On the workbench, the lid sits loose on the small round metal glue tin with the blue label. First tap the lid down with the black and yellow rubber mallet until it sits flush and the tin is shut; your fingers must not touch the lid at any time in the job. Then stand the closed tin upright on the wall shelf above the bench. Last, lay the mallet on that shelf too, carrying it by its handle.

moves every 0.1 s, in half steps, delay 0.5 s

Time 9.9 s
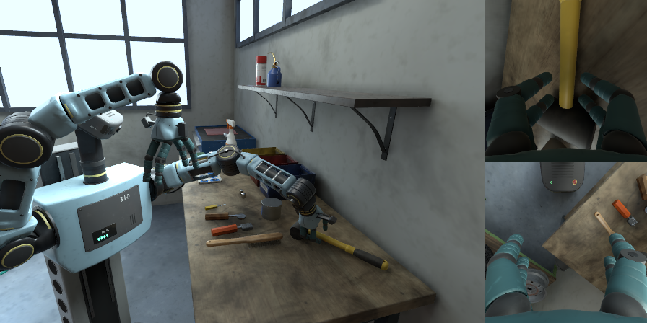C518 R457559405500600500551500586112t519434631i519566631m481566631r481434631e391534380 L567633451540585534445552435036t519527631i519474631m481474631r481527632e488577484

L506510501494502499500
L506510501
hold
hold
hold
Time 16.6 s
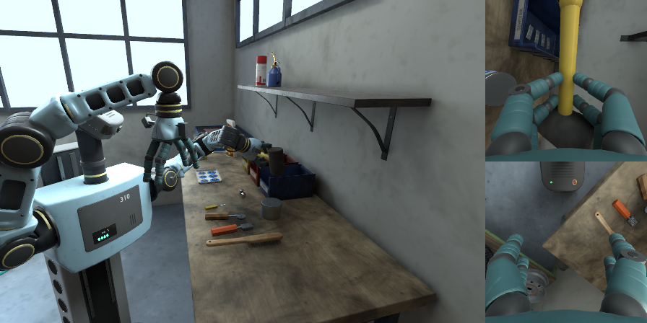C518 R457559405500600500551500586112t519434631i519566631m481566631r481434631e391535380 L525580505567549556540413528010t518516630i519489630m481483631r481514630e457576540

hold
L488528479486486514500e497450480
L481562456474472531500e497406454
L475586433462460543500e503382429
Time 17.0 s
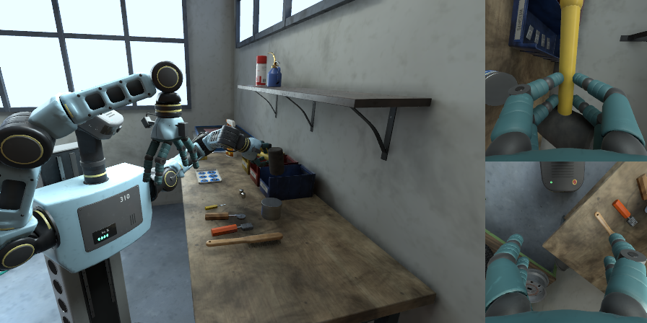C518 R457559405500600500551500586112t519434631i519566631m481566631r481434631e391535380 L525580505567549556540413528010t518516630i519489630m481483631r481514630e457576540

L471592421458456546500t500474487m500544467e510392416
L469588410452456546500e517412412
L471582403448456541500e531444420
L474566393446454538500
L479552387443454535500
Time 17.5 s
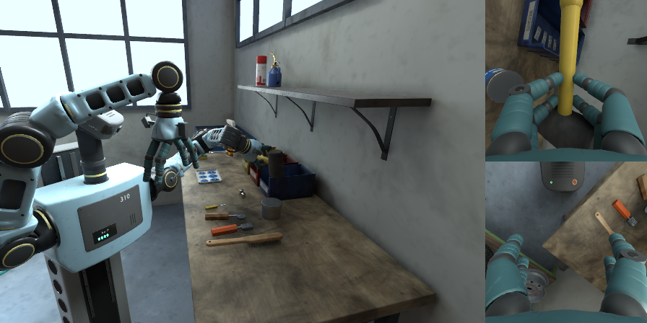C518 R457559406500600500551500586112t519434631i519566631m481566631r481434631e391534380 L524584503560556557544417535010t518515630i519489630m481483631r481514630e457570537

L484532377442454533500
L491516372440454530500e550518453
L496504366439454526500e545520457
L503498362438454521500e541524462
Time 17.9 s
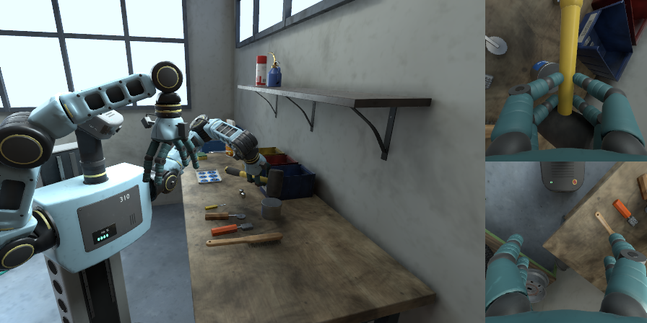C518 R457559405500600500551500586112t519434631i519566631m481566631r481434631e391534380 L519600489528581551550442565010t518515630i519489630m481483631r481514630e459554523

L513498359438454518500i500537472m500544466
L523502359436454515500
L532516360436454512500
L542530362437452507500
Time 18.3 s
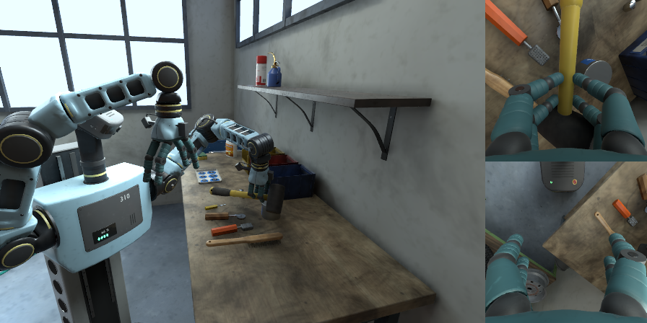C518 R457559405500600500551500586112t519434631i519566631m481566631r481434631e391534380 L516608469501596527537475589010t518515630i519489630m481483631r481514630e467553514

L548548370440454504500
L551558381442456500500
L547558404452464500500
L537546430462472497500
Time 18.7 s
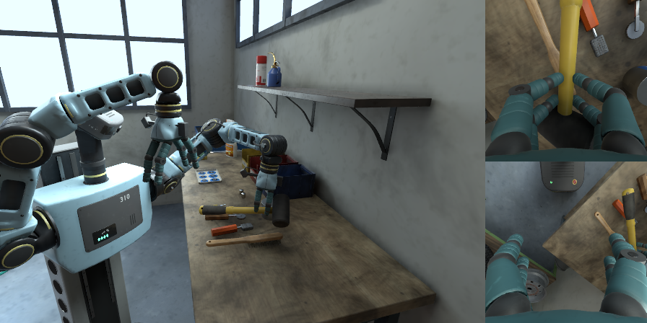C518 R457559405500600500551500586112t519434631i519566631m481566631r481434631e391534380 L518609446486599492513510599009t518515630i519489630m481483631r481514630e473557507

L522528460478482497500
hold
hold
L500496500498498497500
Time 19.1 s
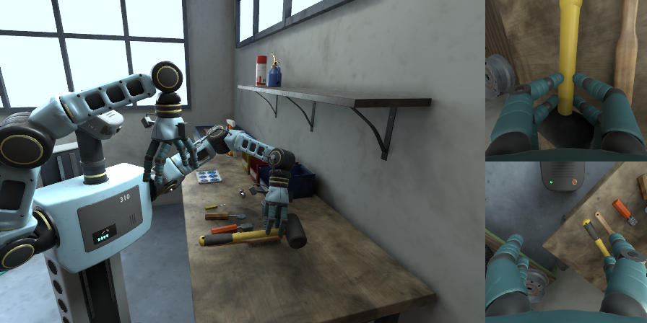C518 R457559405500600500551500586112t519434631i519566631m481566631r481434631e391534380 L525616423489589457488542590009t518515630i519489630m481484631r481514630e479562503

Lt500475488i500536473m500544465
hold
hold
hold
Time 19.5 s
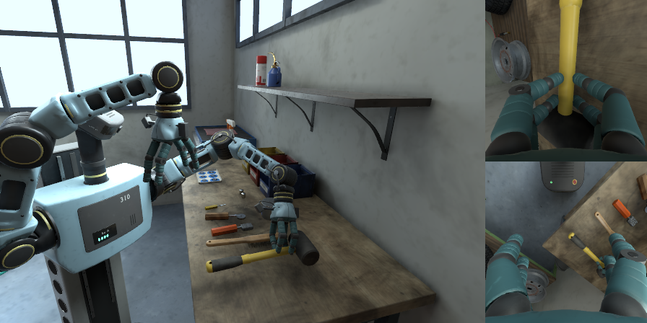C518 R457559405500600500551500586112t519434631i519566631m481566631r481434631e391534380 L531623414495581442477555580009t518515630i519489630m481484631r481514630e482567502

L492520499512498496500
L488542497522496495500
L489554496520496497500
L493546498513498497500
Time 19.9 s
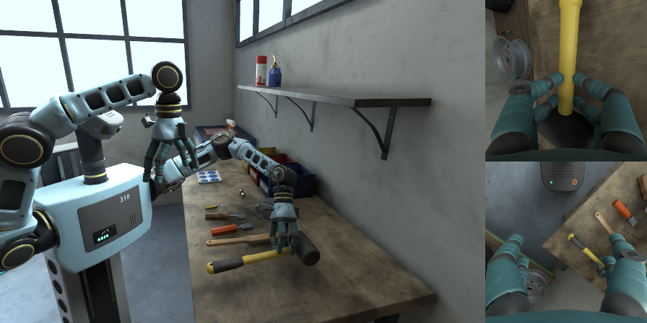C518 R457559405500600500551500586112t519434631i519566631m481566631r481434631e391534380 L531623414496581441477557579010t518515630i519489630m481484631r481514630e482567502

L496534501
L497520502
L496508501
hold
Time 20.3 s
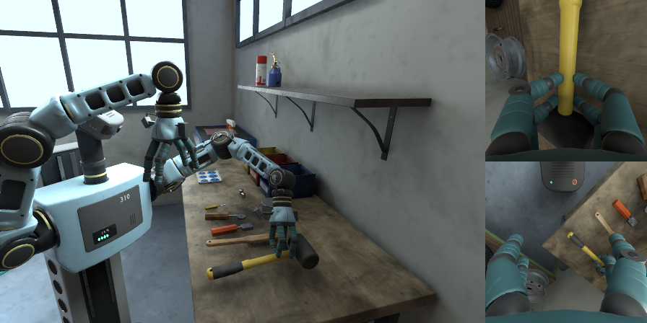C518 R457559405500600500551500586112t519434631i519566631m481566631r481434631e391534380 L530628413498585447477551583010t518515630i519489630m481484631r481514630e482566500

hold
hold
L497498500
hold
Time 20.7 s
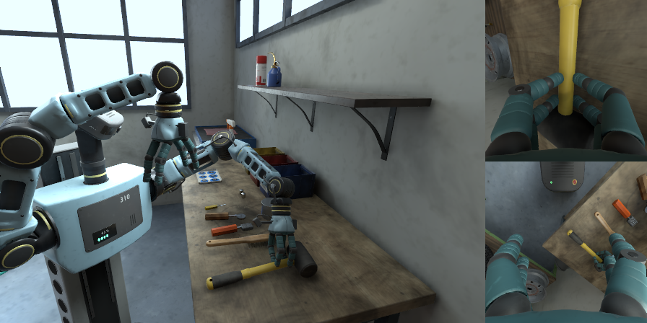C518 R457559405500600500551500586112t519434631i519566631m481566631r481434631e391534380 L530634413499587450476548584010t518515630i519489630m481484631r481514630e482566497

L497500500t500487495i500520489m500527486r500477488
Lt499500500i500500501m500499500r500499500
Lt500502500i500498500m500498500r500502500
Lt500503500i500496500m500495500r500503500
Lt500508500i500487500m500490500r500507499
L498498497500500500500t500510500i500484501r500509499
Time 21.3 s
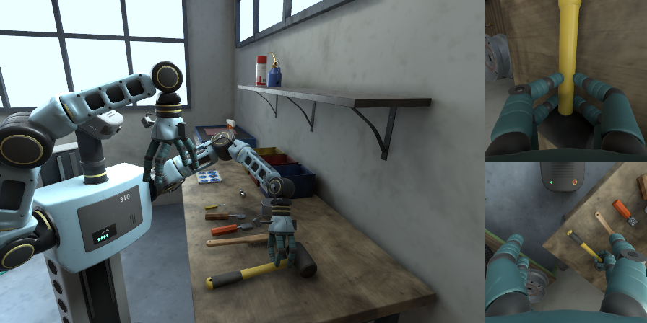C518 R457559405500600500551500586112t519434631i519566631m481566631r481434631e391534380 L530634413498586450476548584010t518515630i519489630m481484631r481514630e482567497

Lt500509500i500488501m500494500r500508499
Lt500503500i500494501r500504500
L496500501502498496500t500499500r500501500
L496500501501496489500
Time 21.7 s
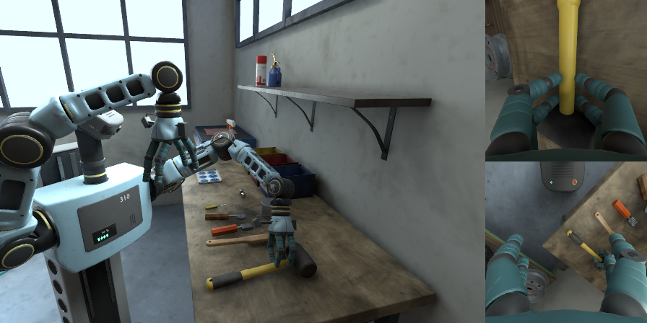C518 R457559405500600500551500586112t519434631i519566631m481566631r481434631e391534380 L530634414499586450476549584015t518519631i519487630m481482631r481519631e482567497

L494500499504492482500r500499500
L494500499503490478500
L494500499502492480500i500501500
hold
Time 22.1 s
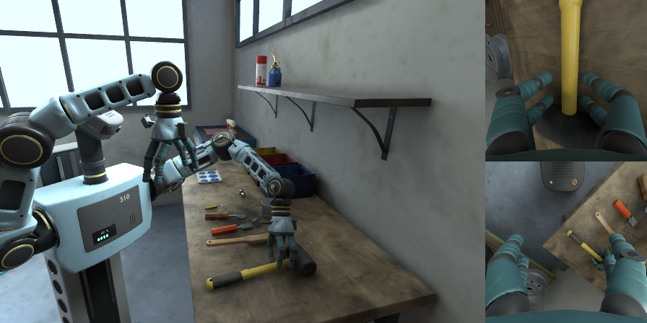C518 R457559405500600500551500586112t519434631i519566631m481566631r481434631e391535380 L530634413499586450476549584038t518529631i519474631m481473632r481528630e483567497

hold
hold
hold
hold
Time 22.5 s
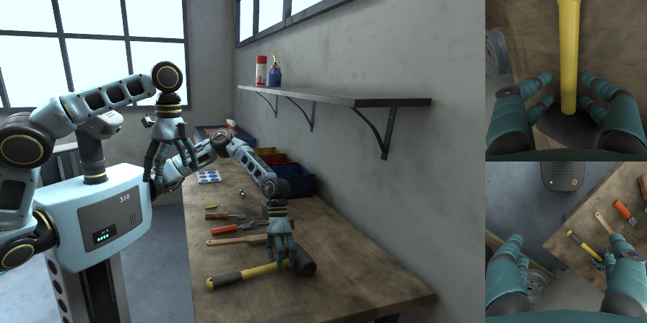C518 R457559405500600500551500586112t519434631i519566631m481566631r481434631e391535380 L530635413507587451477549584037t518527631i519473631m481473632r481527631e481563498

hold
hold
L497500500
hold
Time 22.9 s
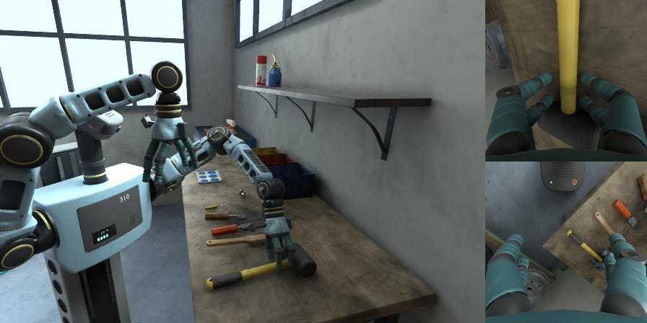C518 R457559405500600500551500586112t519434631i519566631m481566631r481434631e391535380 L530635413513587452478550584037t518527631i519474631m481473632r481527631e479561498

L500500500
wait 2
L497498500
hold
Lt500496500i500505500m500506499r500496500
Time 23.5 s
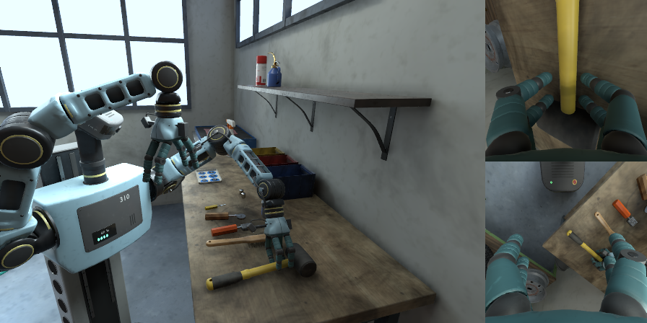C518 R457559405500600500551500586112t519434631i519566631m481566631r481434631e391535380 L530635413513587452478550584037t518527631i519474631m481473632r481527631e479561498

L495498504
L495498507t500496501i500505500m500506500
L495498507t500496500i500505500m500505500r500496500
Lt500495500i500505500m500505500r500496501
Lt500495500i500505500m500505500
L497498500t500495500i500505500m500505500r500496500
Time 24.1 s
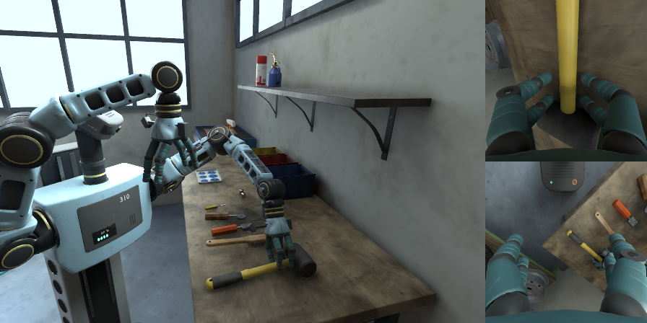C518 R457559405500600500551500586112t519434631i519566631m481566631r481434631e391535380 L530635413513587452478550584035t518526631i519474631m481474631r481526631e479561498

Lt500495500i500500499m500499500r500495500
Lt501500500i500499500m500499500r500495500
Lt500499500i500502500m500502500r500499500
Lt500488495i500521492m500521492r500484493
